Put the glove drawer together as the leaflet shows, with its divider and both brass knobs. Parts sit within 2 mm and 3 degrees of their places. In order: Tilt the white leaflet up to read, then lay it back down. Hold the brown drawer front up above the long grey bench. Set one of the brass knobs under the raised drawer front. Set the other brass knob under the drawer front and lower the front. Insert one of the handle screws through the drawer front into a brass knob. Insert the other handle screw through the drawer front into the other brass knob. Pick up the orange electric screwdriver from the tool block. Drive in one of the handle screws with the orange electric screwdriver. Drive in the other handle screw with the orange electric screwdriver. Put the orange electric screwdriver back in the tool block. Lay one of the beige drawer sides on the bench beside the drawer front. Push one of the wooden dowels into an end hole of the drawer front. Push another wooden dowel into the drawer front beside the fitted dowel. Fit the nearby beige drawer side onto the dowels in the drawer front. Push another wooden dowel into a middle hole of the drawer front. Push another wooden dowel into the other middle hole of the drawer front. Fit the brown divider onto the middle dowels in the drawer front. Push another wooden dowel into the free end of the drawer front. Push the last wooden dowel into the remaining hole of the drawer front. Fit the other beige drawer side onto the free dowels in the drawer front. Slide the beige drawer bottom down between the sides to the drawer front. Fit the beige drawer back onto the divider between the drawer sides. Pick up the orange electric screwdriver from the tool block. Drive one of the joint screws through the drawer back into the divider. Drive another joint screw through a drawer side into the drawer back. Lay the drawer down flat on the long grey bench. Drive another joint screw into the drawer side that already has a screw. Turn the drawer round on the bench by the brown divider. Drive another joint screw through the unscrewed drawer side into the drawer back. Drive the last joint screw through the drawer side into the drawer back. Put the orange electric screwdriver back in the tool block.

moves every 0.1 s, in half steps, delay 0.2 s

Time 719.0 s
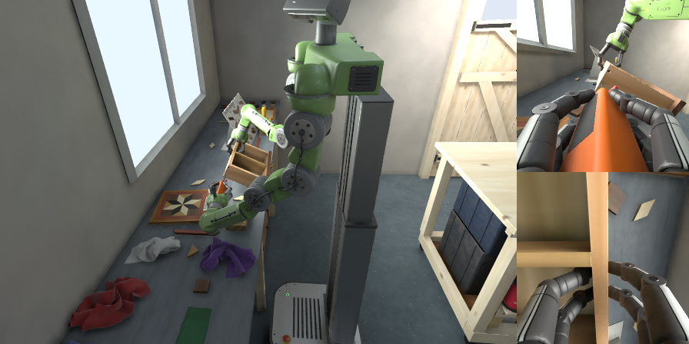C531 R456692628459591504409459507007t517488646i518511646m482511646r482488645e528642563 L448697548508497600600498492015t520515644i518483645m482481645r482518645e496648462

hold
hold
L505498514
hold
hold
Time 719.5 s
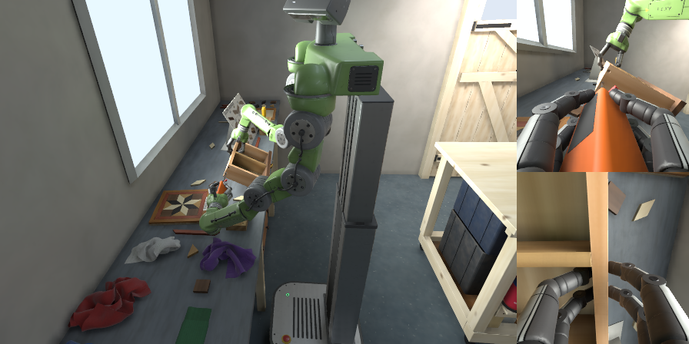C531 R456692628459591504409459507007t517488646i518511646m482511646r482488645e528642563 L448697549508497600600498492015t520515644i518483645m482481645r482518645e496648462

hold
hold
hold
L505496514
hold
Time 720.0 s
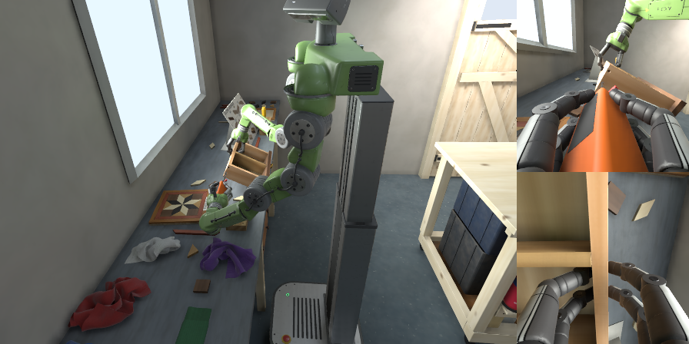C531 R456692628459591504409459507007t517488646i518511646m482511646r482488645e528642563 L448697549508497600600498492015t520515644i518483645m482481645r482518645e496648462

hold
L505498514
hold
hold
hold
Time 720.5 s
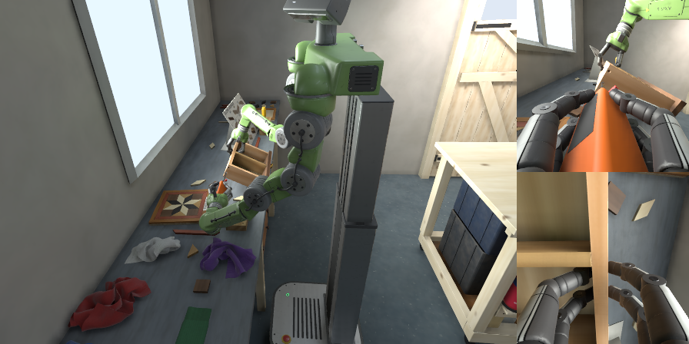C531 R456692628459591504409459507007t517488646i518511646m482511646r482488645e528642563 L448697549508497600600498492015t520515644i518483645m482481645r482518645e496648462

hold
hold
L507498516
hold
hold
L504496516
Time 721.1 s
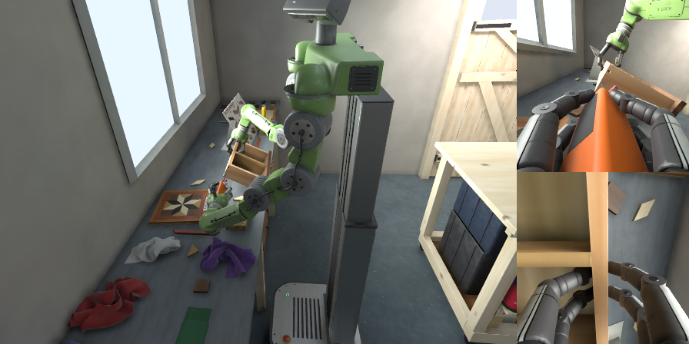C531 R456692628459591504409459507007t517488646i518511646m482511646r482488645e528642563 L448697549508497600600498492016t520514644i518483645m482481645r482518645e496648462

hold
hold
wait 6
R500500486 L504498502
R502500490 L503498486
R504500496 L502498468
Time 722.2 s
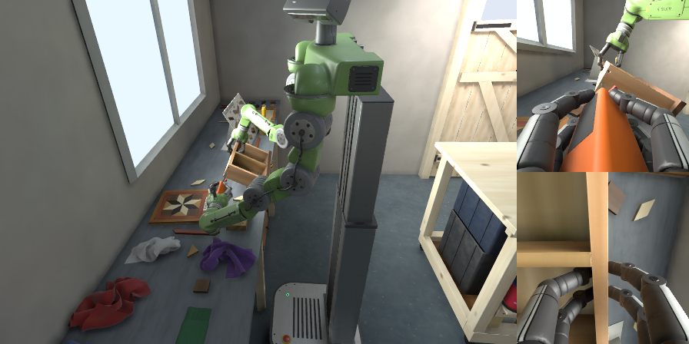C531 R456692628459591504409459507007t517488646i518511646m482511646r482488645e528642563 L448697549508497600600498492015t520514644i518483645m482481645r482519645e496648462

R506496503 L502494452494504508500
L502482452487514518500
L505472462479522528500e508486482
L508462468473528536500e507484487
Re499506501 L508460468470532539500
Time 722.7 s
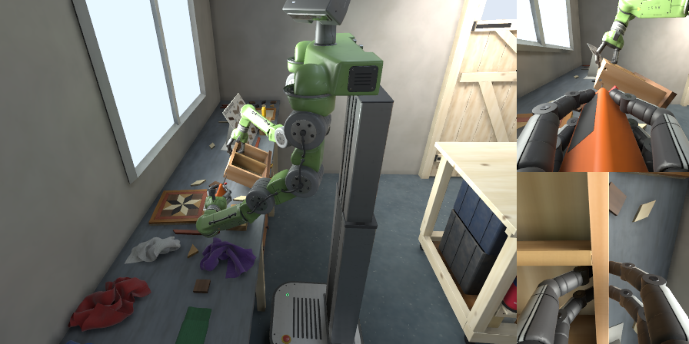C531 R456693628459591503409459507007t518488646i518511646m482511646r482488645e528642564 L448696541512502599599504488015t520515644i518483645m482481645r482518645e498648458

L508460468468536539500
L508462468468536539500
L509460469469536537500
L509460469469536537500
L512460469469536537500
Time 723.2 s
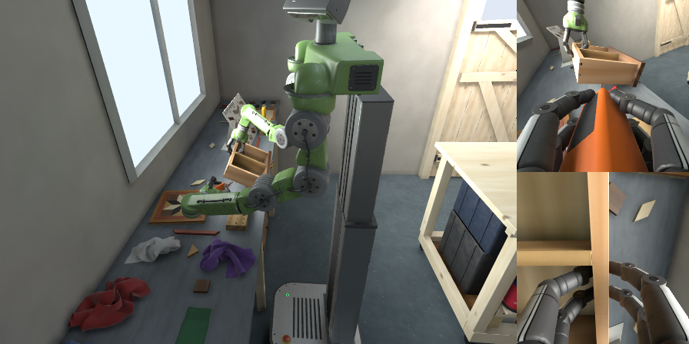C531 R456693628459591503409459507007t518489646i518511646m482511646r482488645e528642564 L451688533533535588586528457015t520515644i518483645m482481645r482518645e500642456

L511458471468536539500
L512460472468536539500
L512460472468536539500
L515464472468534539500
L515466472468534539500
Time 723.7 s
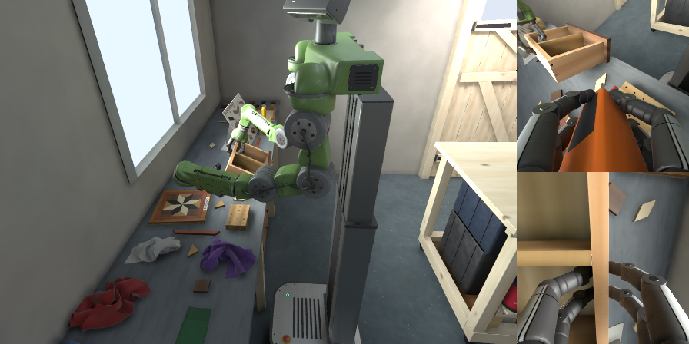C531 R456693628459591503409459507007t518489646i518511646m482511646r482488645e528642564 L453680525539568562556536425015t520515644i518483645m482481645r482518645e501635458

L516472471468534539500
L515478469466534537500
L514488471466536537500
L515498472468536536500
L515510475469534532500
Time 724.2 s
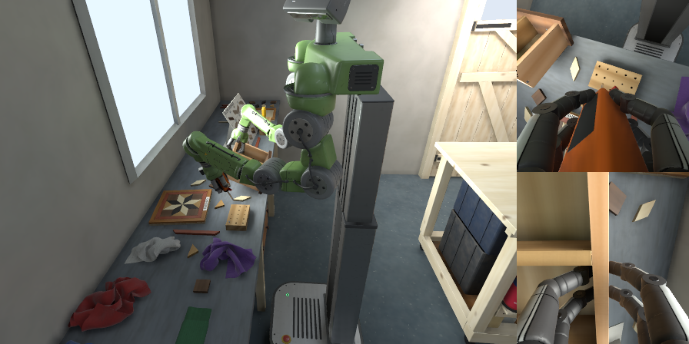C531 R456693628459591503409459507007t518489645i518511646m482511646r482488645e528642564 L456674517524593528520524405015t520515644i518483645m482481645r482518645e506630460

L513520476472528526500
L509532483481518518500
L506538489491510508500
L504524496
L503506497
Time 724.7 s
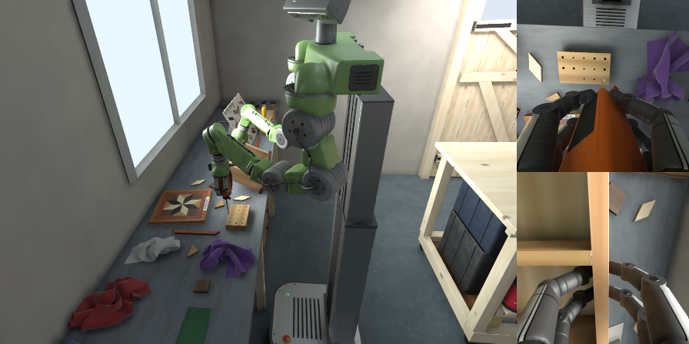C531 R456693628459591503409459507007t518489645i518511646m482511646r482488645e528642564 L458678510503600500491501400015t520515644i518483645m482481645r482518645e513635461

hold
hold
L504508499
L503516500
L501516499
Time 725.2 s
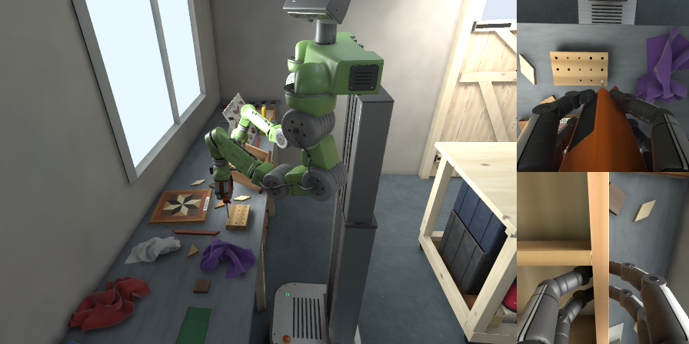C531 R456693628459591503409459507007t518489646i518511646m482511646r482488645e528642564 L458681510502600499489500401015t520515644i518483645m482481645r482518645e514637461

L501508499
L503504497
L503502497501500501500
L503502497
L503502497
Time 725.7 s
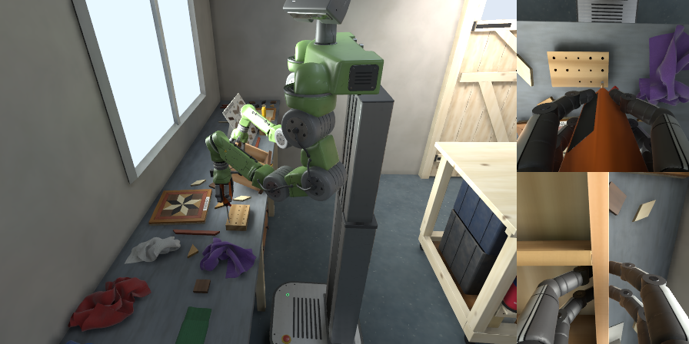C531 R456693628459591503409459507007t518489645i518511646m482511646r482488645e528642564 L458685510502600499489500401015t520515644i518483645m482481645r482518645e514639461

L503504497
hold
L503502497
hold
hold
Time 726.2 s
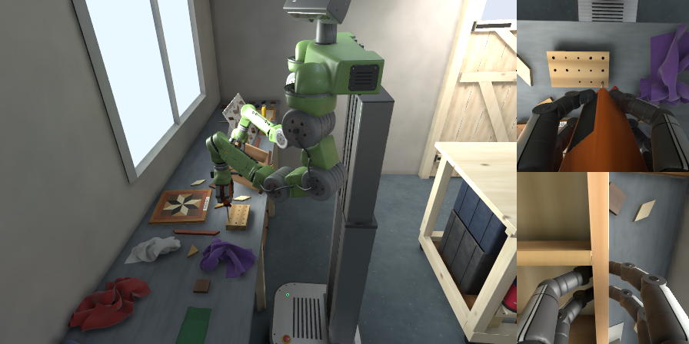C531 R456693628459591503409459507007t518489645i518511646m482511646r482488645e528642564 L458686510502600500489500401015t520515644i518483645m482481645r482518645e514639461

hold
hold
L503496497
L503492497
L503486497
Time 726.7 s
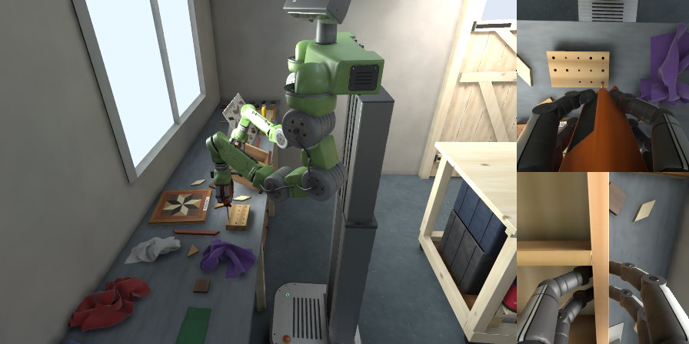C531 R456693628459591503409459507007t518489645i518511646m482511646r482488645e528642564 L458686510502600500489500401015t520515644i518483645m482481645r482518645e514639461

L503482497
L503476497
L501472499
L501468499
L501468499
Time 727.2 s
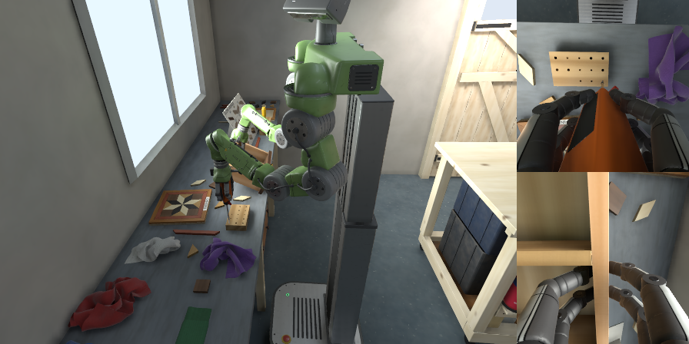C531 R456693628459591503409459507007t518489645i518511646m482511646r482488645e528642564 L458683510502600500489500401015t520515644i518483645m482481645r482518645e514638461

L501466499501498499500
L501466499504496496500
L499470501510490490500
L497478506518482481500
L494482508525474474500
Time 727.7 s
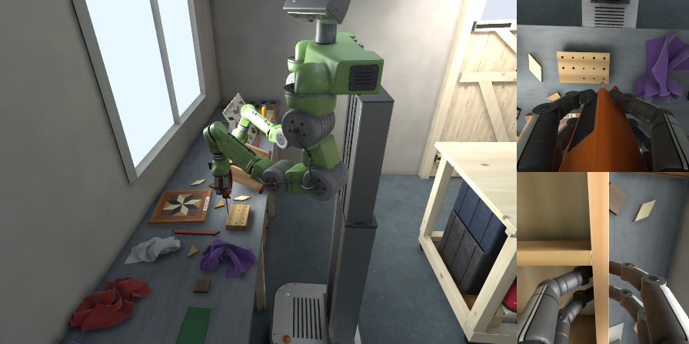C531 R456693628459591503409459507007t518489645i518511646m482511646r482488645e528642564 L458675511504600502491502400015t520515644i518483645m482481645r482518645e513633461

L491482511529470470500
L491486511531470468500
L491494511531470466500
L493502513531470466500
L494508511531470466500
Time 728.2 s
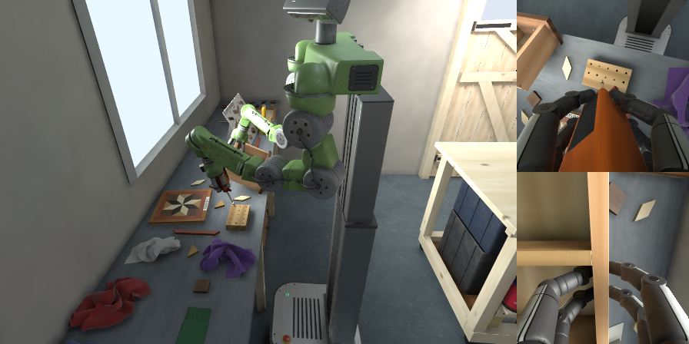C531 R456693628459591503409459507007t518489645i518511646m482511646r482488645e528642564 L456671514525593528518524405015t520515644i518483645m482481645r482518645e508628460

L494514511529470467500
L493518510529470467500
L495524510528470466500
L495526510528468466500
L495526510528468466500
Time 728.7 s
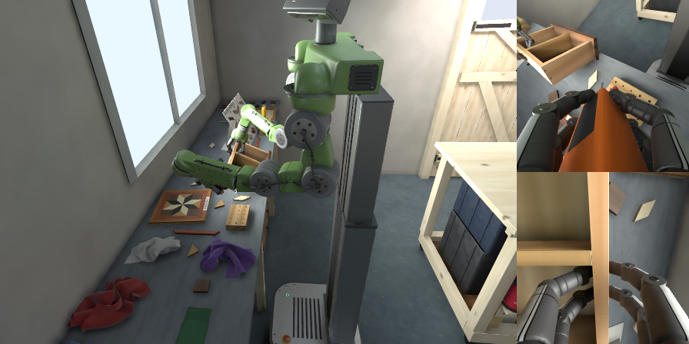C531 R456693628459591503409459507007t518489646i518511646m482511646r482488645e528642564 L454674519539570559552536423015t520515644i518483645m482481645r482518645e503629456

L495528510528468466500
L497528511528468466500
L495528513528468466500
L497530514527468467500
L497530514527468467500
